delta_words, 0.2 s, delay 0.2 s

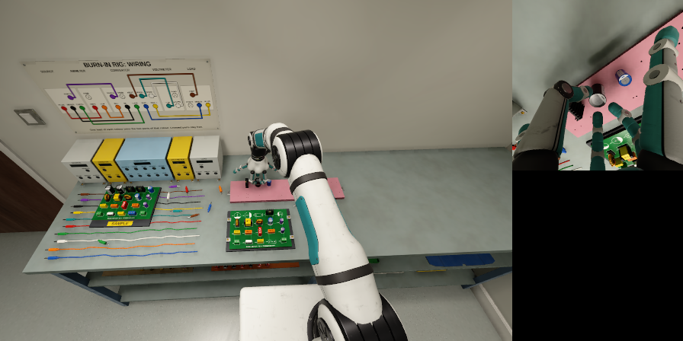R 11 852 695, 0 100 0, 4 0 -100, 37, tips 0 -26 147, 109 -35 133, 16 21 147, -15 21 147, -112 -37 129. Base. Camera 921, 0 75 66, 100 0 0

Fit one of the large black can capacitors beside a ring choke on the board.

R down 20 tipaway 0 close 9t500505500i504499496m497496500r503496500l500500501 B500500500
